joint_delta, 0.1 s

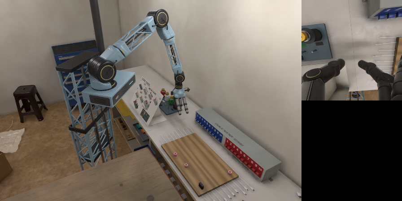R joints -60 58 -12 109 37 17 70, 439 458 158, -1 0 -100, 60 -80 0, 34, tips 0 -30 176, 30 122 159, 0 27 178, -30 118 163. Torso joints 797. Base. Camera 758 -1016 1156, -30 79 -53, 94 34 -2

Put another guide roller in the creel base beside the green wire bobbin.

R571497507505487494454501t500499500i500502498m500500500r500504497 B500500500
